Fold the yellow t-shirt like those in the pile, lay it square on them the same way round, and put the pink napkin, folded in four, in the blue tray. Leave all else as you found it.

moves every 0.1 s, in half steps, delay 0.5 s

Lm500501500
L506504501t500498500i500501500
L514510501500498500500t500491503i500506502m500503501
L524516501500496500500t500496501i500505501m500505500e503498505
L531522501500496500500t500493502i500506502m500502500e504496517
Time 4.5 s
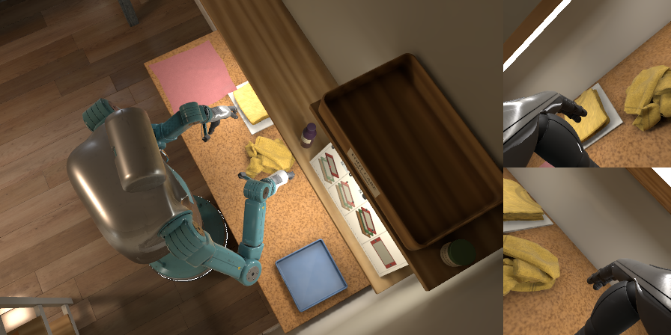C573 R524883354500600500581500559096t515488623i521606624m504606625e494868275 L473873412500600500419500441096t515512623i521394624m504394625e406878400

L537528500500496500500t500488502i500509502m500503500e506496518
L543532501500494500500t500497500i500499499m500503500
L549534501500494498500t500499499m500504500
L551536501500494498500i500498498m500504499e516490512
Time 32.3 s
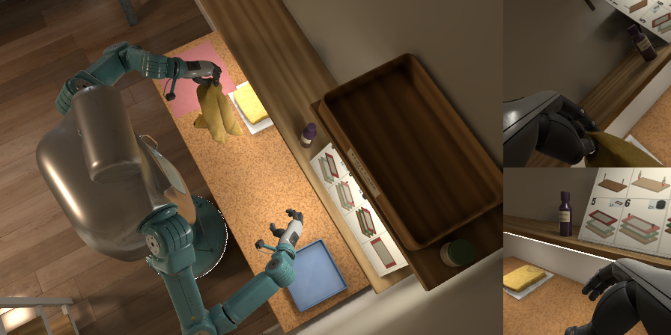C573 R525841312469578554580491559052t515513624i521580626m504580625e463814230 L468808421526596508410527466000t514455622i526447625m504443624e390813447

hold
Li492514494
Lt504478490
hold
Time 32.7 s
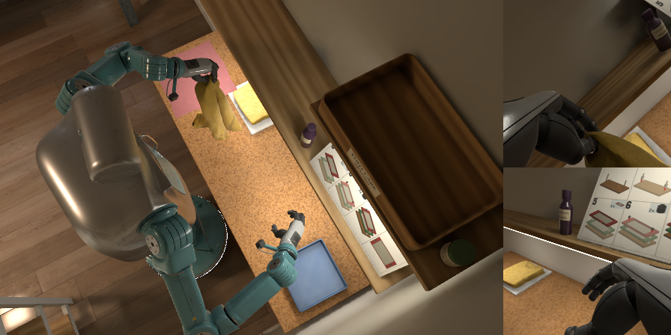C573 R526841311471581550579491561052t515513624i521580626m504580625e465813229 L467808424523597512414526456000t514455622i526447625m504443624e392812447

Li495516492m501509496
hold
Li497518491
hold
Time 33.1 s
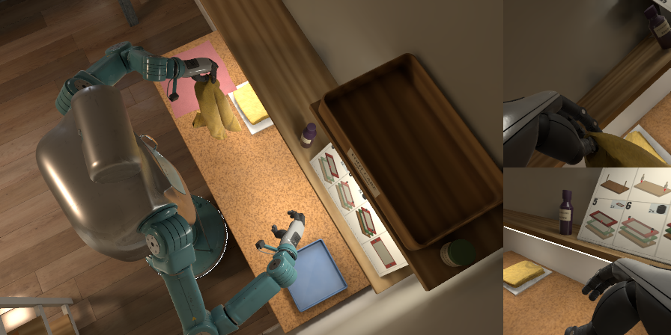C573 R526841311471581550579491561052t515513624i521580626m504580625e465813229 L466808424523597512414526455000t514456622i527448625m504443624e392812447

hold
hold
hold
hold
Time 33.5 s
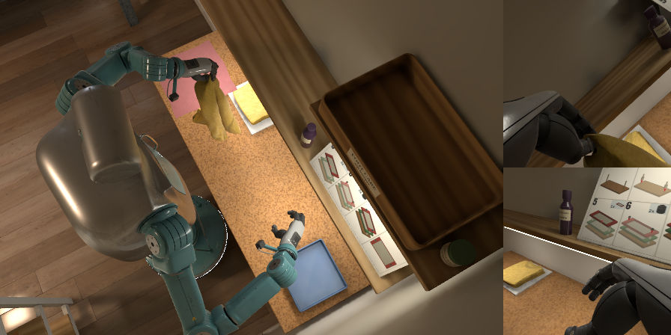C573 R526841311471581550579491561052t515513624i521580626m504580625e465813229 L466808424523597512414526455000t509455622i519446625m504442625e392812447

hold
hold
hold
hold
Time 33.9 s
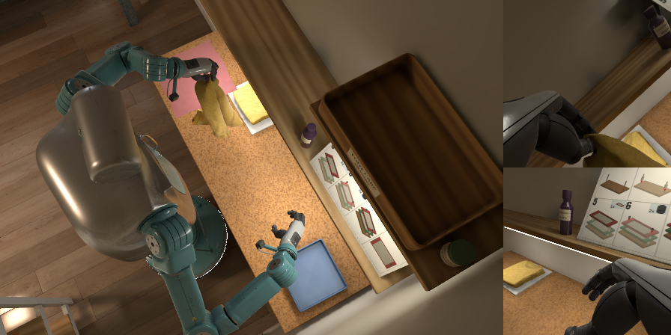C573 R526841311471581550579491561052t515513624i521580626m504580625e465813229 L466808424523597512414526455000t510455622i521447625m504442625e392812447

hold
hold
hold
hold
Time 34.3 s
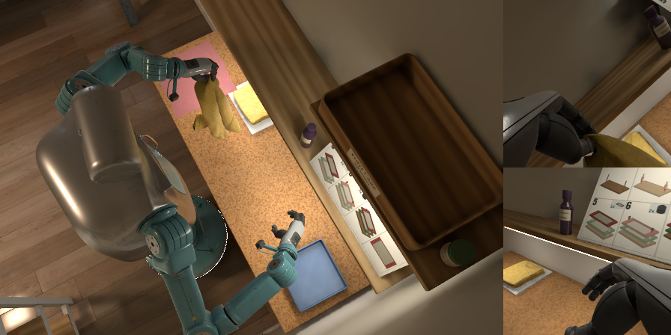C573 R526841311471581550579491561052t515513624i521580626m504580625e465813229 L466808424523597512414526455000t510455622i521447625m504442625e392812447

hold
hold
hold
hold
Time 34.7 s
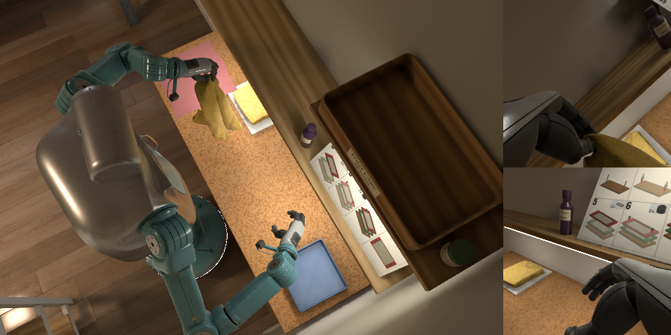C573 R526841311471581550579491561052t515513624i521580626m504580625e465813229 L466808424523597512414526455000t510455622i521447625m504442625e392812447

hold
hold
hold
hold
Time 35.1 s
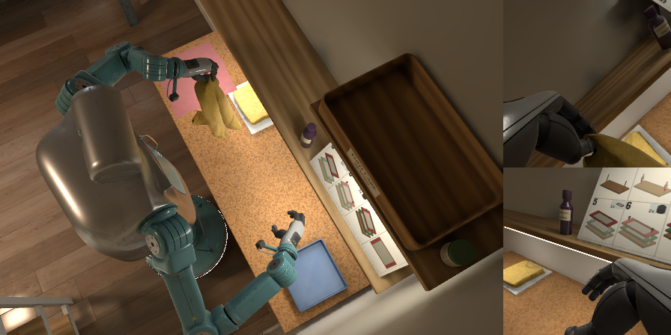C573 R526841311471581550579491561052t515513624i521580626m504580625e465813229 L466808424523597512414526455000t510455622i521447625m504442625e392812447

hold
R502504500 L500506500
R502516500e504514499 L502518500e502520498
R500528500e504526499 L502528500e506532499
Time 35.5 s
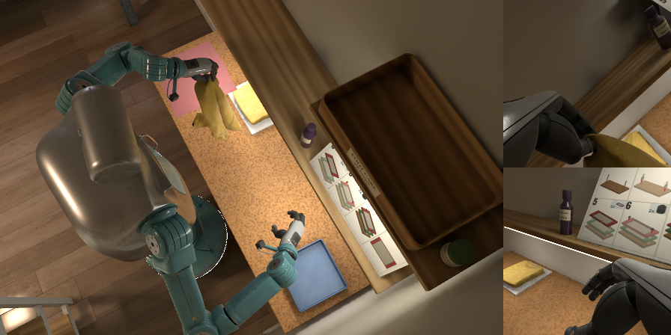C573 R526841311471581550579491561052t515513624i521580626m504580625e465813229 L466808424523597512414526455000t510455622i521447625m504442625e392812447

R500530500e502530500 L502528500e508534500
R500516500e502520500 L502516500e506518501
Re502508500 Le502506500
hold
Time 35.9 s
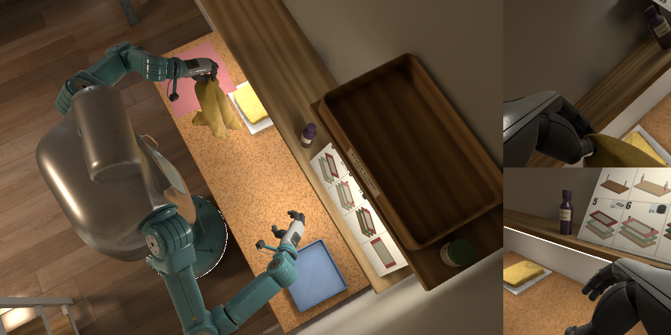C573 R526841311471581550579491561052t515513624i521580626m504580625e465813229 L467808424523597512414526455000t510455622i521447625m504441625e391812446

hold
L500500500
hold
hold
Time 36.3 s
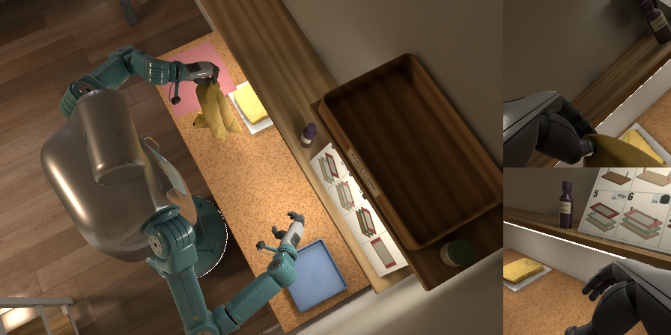C573 R527846311471581550579491561052t515513624i521580626m504580625e465818229 L467814424523597512414526455000t510455622i521447625m504442625e393818446

hold
hold
hold
hold
R500502500498500500500 L502512498
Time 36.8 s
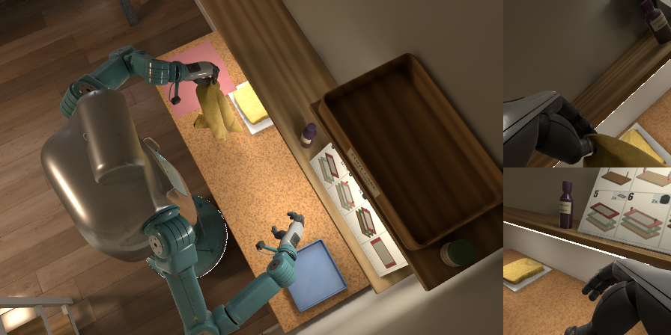C573 R526846311471581550579491561052t515513624i521580626m504580625e465818229 L467814424523597512414526455000t510455622i521447625m504442625e393818447

R502502498 L505526495
R502502498498500500500 L508538490
R503502497498502500500 L513544489
R503502497497502497500 L515552487
R503502497497502497500 L514556485
R503502497497502497500 L514554483
R505504495 L516550481
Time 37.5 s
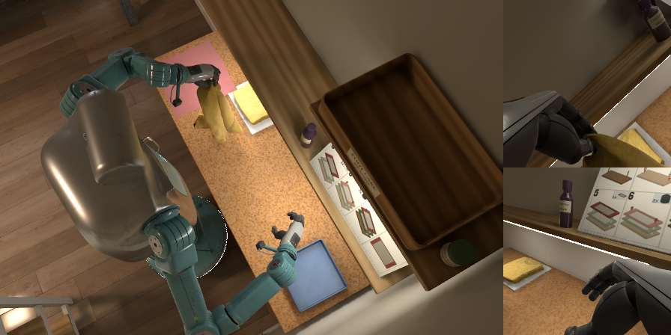C573 R527846311471582550579491561052t515513624i521580626m504580625e465818229 L468817423523597512414526455000t510455622i521447625m504441625e392820446

R505504495497502497500 L518544473
R505504495497502497500 L522542466498502502500
R505504497497502497500 L526540459498504502500
R505506495497504497500 L526540455500504502500
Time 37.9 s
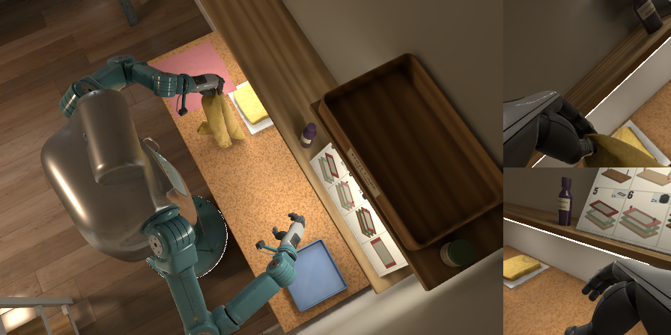C573 R527847310473583548580491560052t515513624i521580626m504580625e465818229 L471828421523597512414526455000t510455622i521447625m504441625e389825442

R505504495495504497500 L530542449500504500500
R505504495 L533542446500506500500e527516469
R505504495497502497500 L533542442500508502500
R505504495497504497500 L536540440498508502500
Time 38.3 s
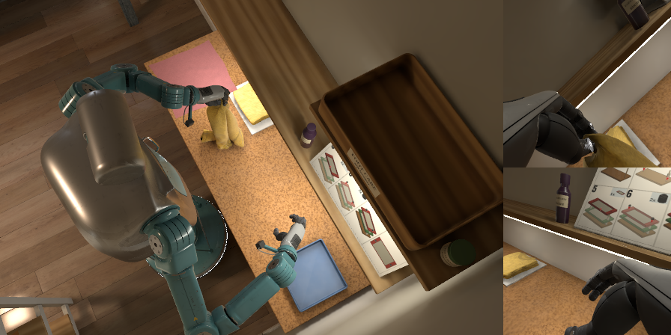C573 R528848309475585547580491559052t515513624i521580626m504580625e465818229 L475838414522597511414525456000t510455622i521447625m504442625e389830437

R505504495495504497500 L536540440498506502500
R505504495 L534538440500506502500
R505506495497502497500 L534536440500508502500
R505504497497502497500 L533534442498508502500
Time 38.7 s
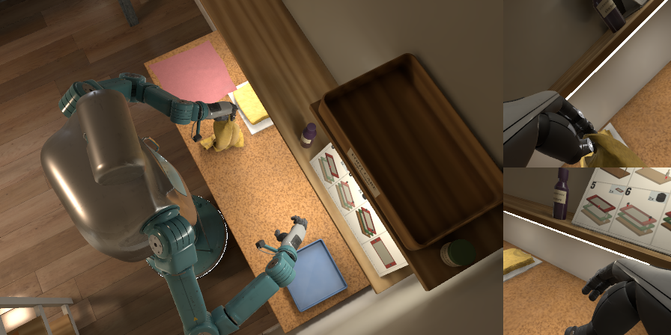C573 R530849308478587545581491558052t515513624i521580626m504580625e465817228 L481847404522597510412524459000t510455622i521447625m504442625e394834430

R503504497496502499500 L530532447498506500500e528504467
R503504497496502499500 L527530451500506500500
R503504497 L526526457500506502500
R503502497498502498500 L523524460
